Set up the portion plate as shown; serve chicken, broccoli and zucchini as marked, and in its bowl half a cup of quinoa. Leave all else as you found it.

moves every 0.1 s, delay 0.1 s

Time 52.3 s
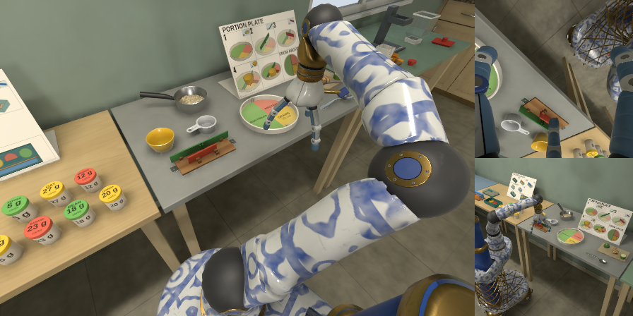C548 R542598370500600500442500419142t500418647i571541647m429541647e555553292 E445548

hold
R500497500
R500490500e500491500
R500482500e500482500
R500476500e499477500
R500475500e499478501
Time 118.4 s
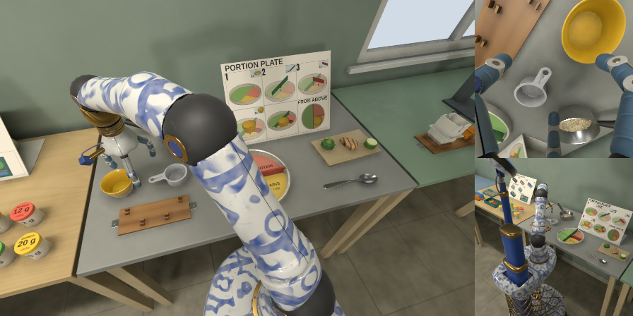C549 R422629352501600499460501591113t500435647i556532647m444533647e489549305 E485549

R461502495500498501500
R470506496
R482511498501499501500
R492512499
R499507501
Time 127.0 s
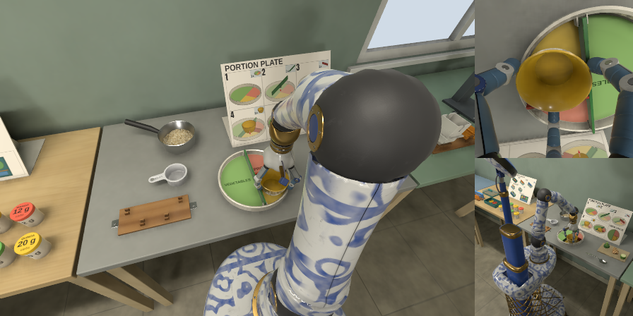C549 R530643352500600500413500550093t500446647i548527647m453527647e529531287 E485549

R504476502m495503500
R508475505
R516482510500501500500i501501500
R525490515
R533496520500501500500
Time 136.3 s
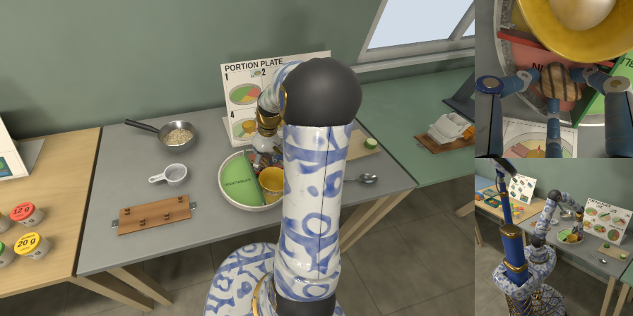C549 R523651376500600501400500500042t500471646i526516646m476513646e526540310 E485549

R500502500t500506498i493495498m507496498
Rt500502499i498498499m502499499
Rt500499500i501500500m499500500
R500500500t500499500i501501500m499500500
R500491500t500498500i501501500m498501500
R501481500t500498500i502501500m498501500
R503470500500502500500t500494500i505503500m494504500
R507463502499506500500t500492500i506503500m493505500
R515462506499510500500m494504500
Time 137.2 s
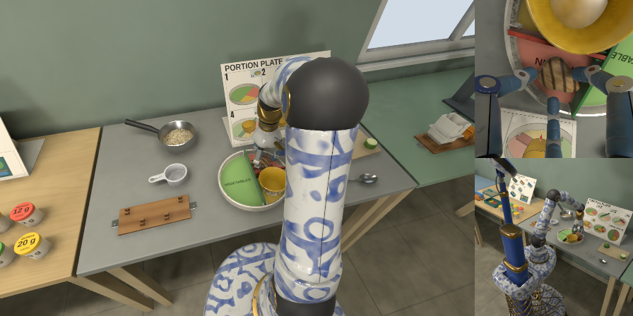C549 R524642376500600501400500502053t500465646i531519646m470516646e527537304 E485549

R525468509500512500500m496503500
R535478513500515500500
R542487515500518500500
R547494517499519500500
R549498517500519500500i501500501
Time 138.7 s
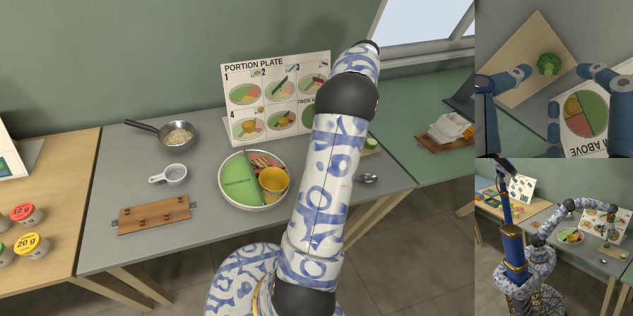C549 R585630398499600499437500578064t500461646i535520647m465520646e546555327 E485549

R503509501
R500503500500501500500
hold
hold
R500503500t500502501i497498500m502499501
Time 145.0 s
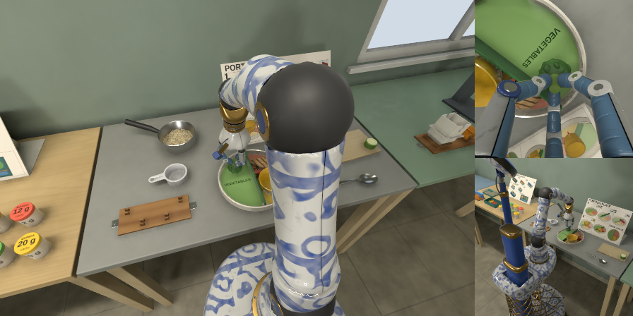C549 R499639366500600500450500587010t500489647i512507646m488507646e518535297 E485549

R500514500
R500511500
R501506500
hold
hold
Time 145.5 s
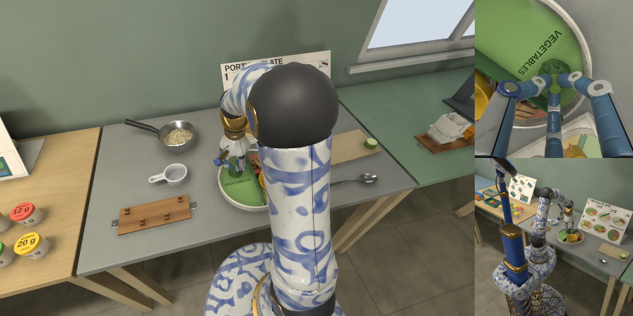C549 R499645366500600500450500587010t500489646i512507646m488507646e516537300 E485549

R500502500t500504498i495497497m506497497
Rt500499500i500499500m501500500
Ri501500500m499500500
R500499500t500498500i501501500m499501500
R500491500t500498500i502501500m498501500
R501481500t500497500i502502500m498501500
R506473501501500500500t500491500i507504500m493504500
R513471503501501500500t500486500i512507500m489506500
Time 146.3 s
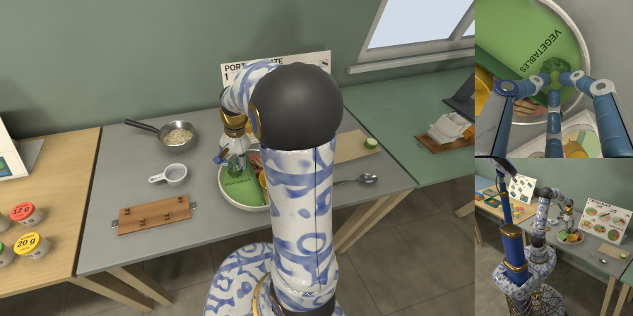C549 R500640366500600500450500587017t500485647i515509646m485509647e518535296 E485549

R523478505t500483500i515508500m485508500
R533487508500501499500t500485500i513508500m487507500
R542494511i508504500
R549498512501501499500
R552500512
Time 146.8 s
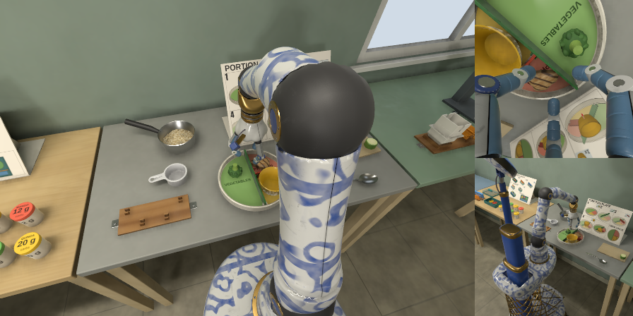C549 R513631369501600501451499587055t500464647i531518646m469518647e522534295 E485549

R553500512501501498500
R552500513501501498500
R552500513
R553499513501501499500
R553500513502501498500
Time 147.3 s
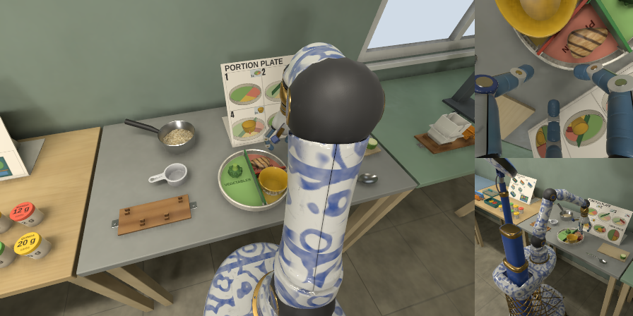C549 R541631376502600503453499588058t500463647i532518646m468518647e527536301 E485549

R553500512
R552499512
R552499513501501499500
R552500513502501498500
R553500513502501498500
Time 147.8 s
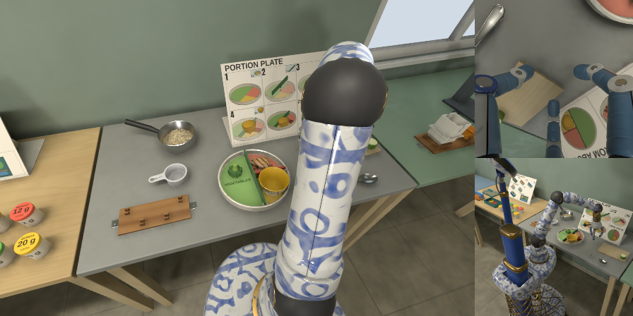C549 R569631383503600504454498589058t500463647i532518646m468518647e534541311 E485549

R553500513
R552500513501501499500
R552499513501501498500
R552499512502501498500
R552500513
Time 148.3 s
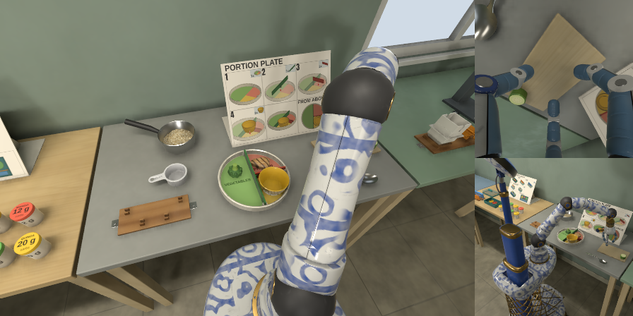C549 R597631390504600506455497589058t500463647i532518646m468518647e547550322 E485549

R549500512502501499500
R545500512
R537502510501501499500
R530506508
R519510506
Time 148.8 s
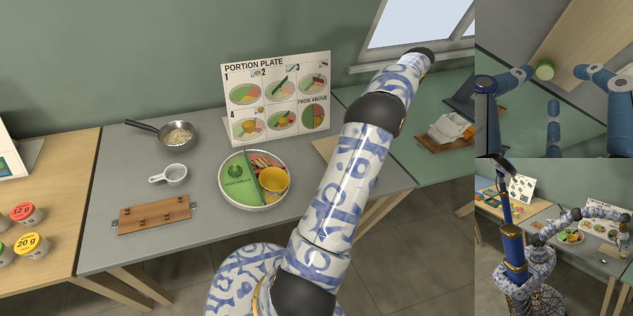C549 R623632396505600507456496590058t500463647i532518646m468518647e567569331 E485549

R509512503502500499500
R503508501
hold
hold
R500509501500501499500
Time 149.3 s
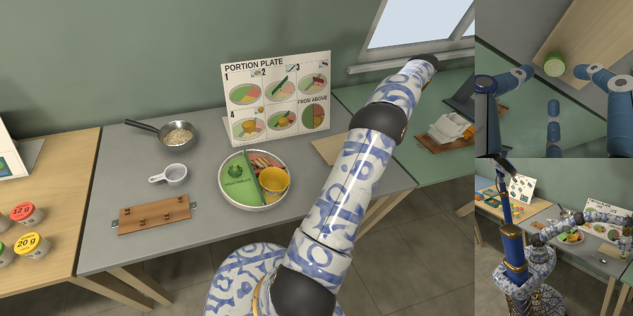C549 R627636398506599509456495590058t500463647i532518646m468518647e568571331 E485549

R500518501
R501524501
R501524501
R501521502
R501517502
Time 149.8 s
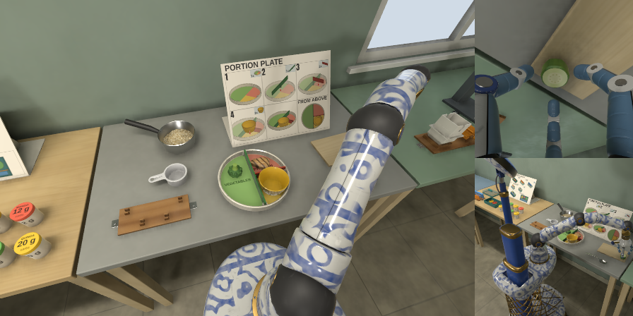C549 R627645398507599509457495590058t500463647i532518646m468518647e568573333 E485549

R500510501
R500503500
hold
hold
Rt500503500i498499500m503499500
Rt500505500i496498500m505497500
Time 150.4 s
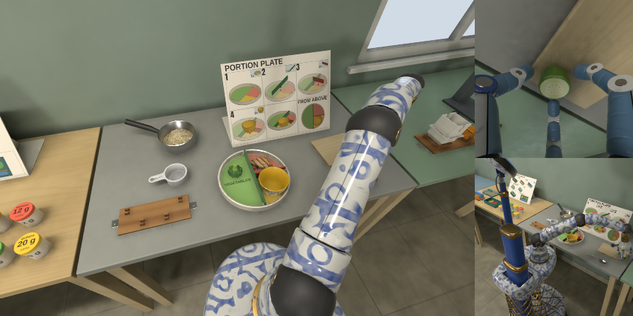C549 R628650398507599509457495590058t500463647i532518646m468518647e569575333 E485549

Rt500506500i496498500
Rt500506500i496498500m505497500
Rt500506500i496498500m505497500
Rt500505500i496498500m505497500
Rt500505500i496498500m505497500
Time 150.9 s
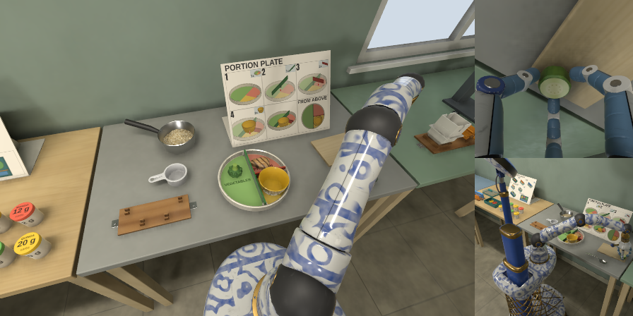C549 R628649398507599509457495590042t500472647i526515646m475514647e569574333 E485549

Rt500501500i496498500m501500500
Rt500502499i498499500m503498499
Rt500506498i495497498m507496497
Rt500508497i493496497m510494496
hold
R500498500i493496497m508495497
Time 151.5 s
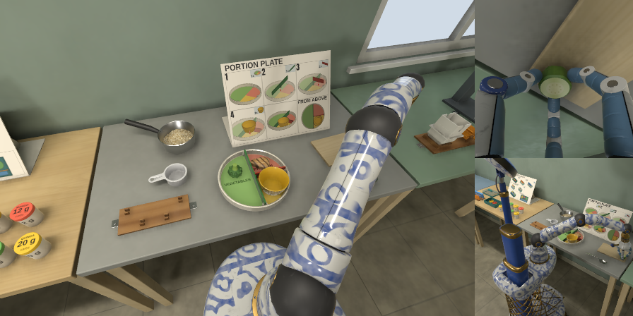C549 R628650398507599509457495590037t500475647i524514646m477513647e569574333 E485549

R500489500t500506498
R499479500
R495469498e493490499
R490464496499501500500e488485496
R479468491
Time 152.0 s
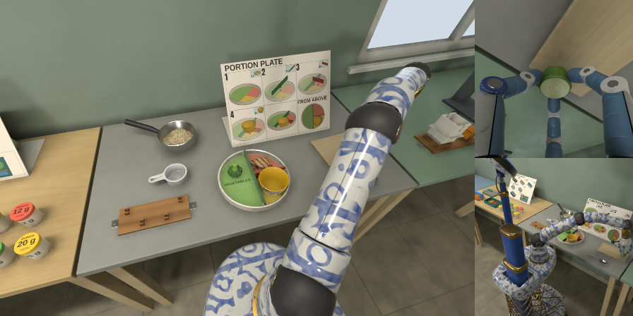C549 R626640398507599509457495590037t500475646i524514646m477514647e567572333 E485549

R469477486
R458487482500501500500t500507497i492495497m509494496
R451494480t500508497i490495496m510493496
R448498478500501501500t500509497i489494496m511493495
R447500478
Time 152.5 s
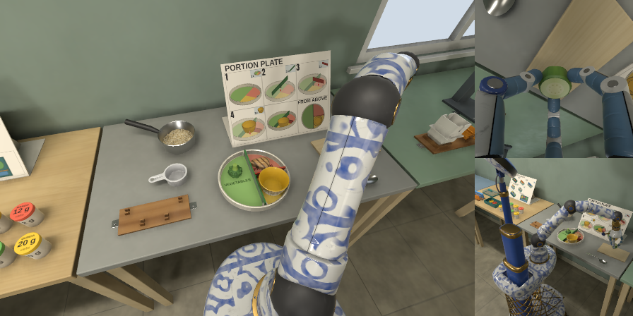C549 R606631390508599509459495591037t500475646i524514646m477513646e552554324 E485549

R447500478499501501500
R446500478
R446500478499501501500
R446500478499501501500
R447500478499501501500
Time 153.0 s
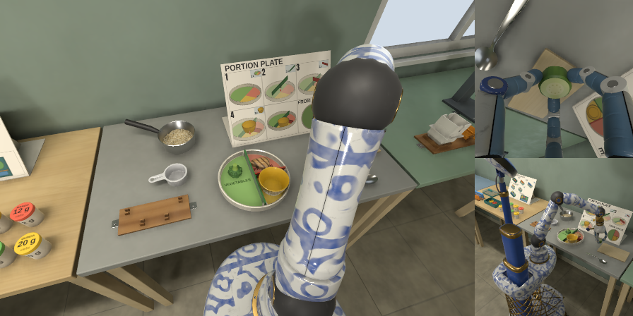C549 R578631378508599509460495592036t500475646i524514646m477513646e537539308 E485549

R447500479499501501500
R447500479499501501500
R446499479499501501500
R446499478499501501500
R446500478499501501500
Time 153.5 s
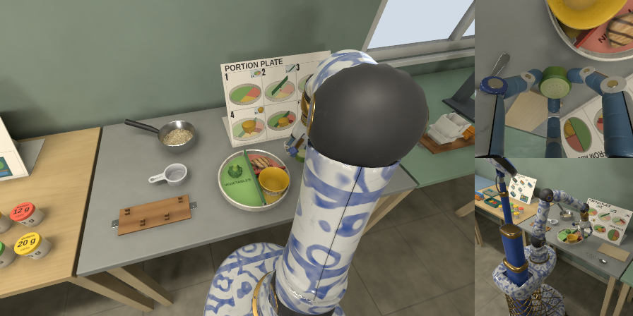C549 R550631366508599508462495592036t500475646i524514646m477513646e530533291 E485549

R447500479
R447500479499501501500
R447500479
R447500479500501501500
R451501481500501501500
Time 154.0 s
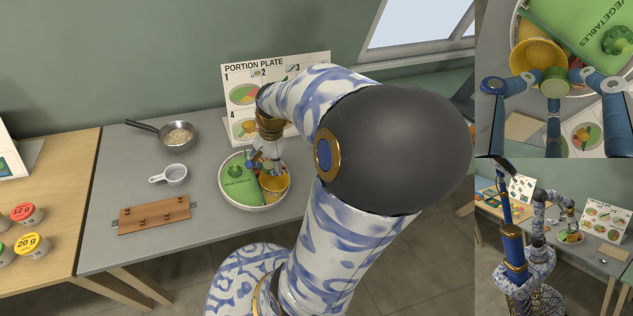C549 R522631355508599508463496593036t500475646i524514646m477513646e529530279 E485549

R457504484
R469513488499501501500
R479521492
R489522496
R496519499
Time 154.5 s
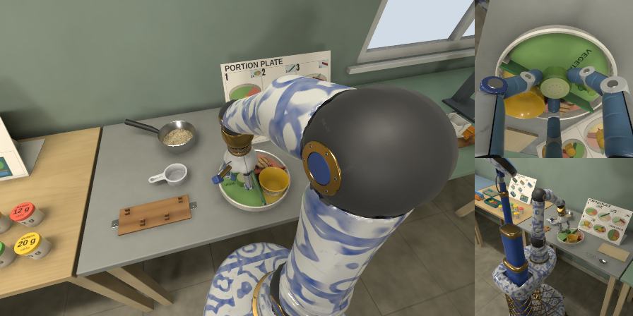C549 R505638347508599507465496594036t500475646i524514646m477513646e526530279 E485549

R499511500
R500504500t500507497i491495497m509494497
Rt500506498i493496498m507495498
hold
R500501501
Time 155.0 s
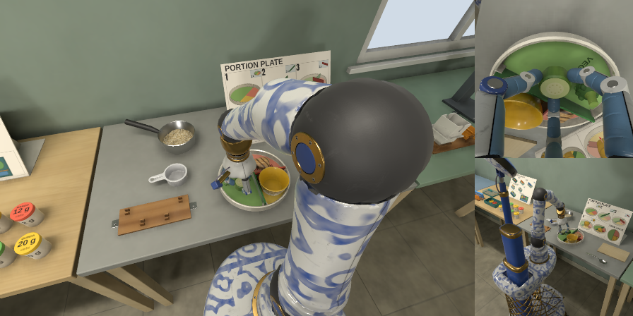C549 R504642347507599507465496594037t500475646i524514646m477513647e524531282 E485549

R501506502m508495497
R501511502
R500515502
R500516501
R500514500
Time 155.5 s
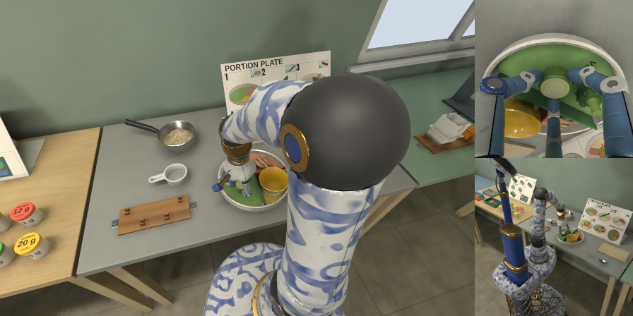C549 R504647348507599507465496594037t500475647i524514646m477513647e523531285 E485549

R500511499
R500506500
hold
R500502500t500507498i492495497m509494497
Rt500508497i491494496m510494496
Rt500506498i492495497m508495497
R500503500t500502499i498499499m503498499
Rt500499500i501500500m499500500
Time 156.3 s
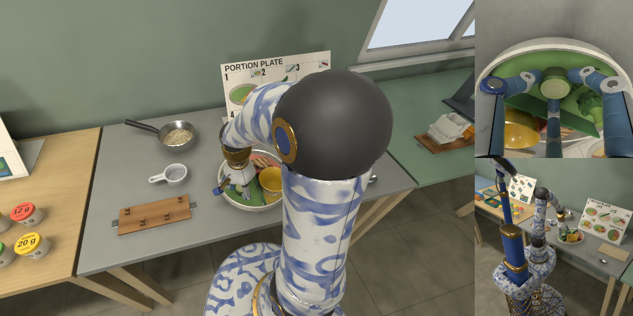C549 R504651348507599507465496594037t500475646i524514646m477513646e521532288 E485549

Rt500498500i501501500m499501500
R501499500t500498500i502501500m499501500
R501489500t500498500i502501500m498501500
R500478500t500494500i505503500m495503500
R500468500500502501500t500489500i509505500m491505500
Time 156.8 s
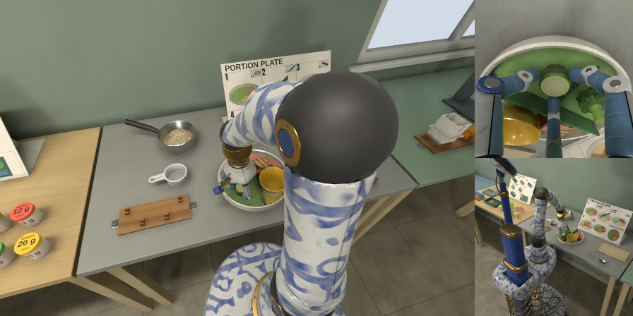C549 R504648348507599507465496594043t500472646i526515646m474515647e522532287 E485549

R499461501500503501500t500485500i513508500m488507500
R494456506499506501500t500483500i515509500m485509500
R487456512499509501500t500482500i516509500m484509500
R479465521500512502500t500482500i517509500m484510500
R471475528500514503500t500482500i517509500m484509499
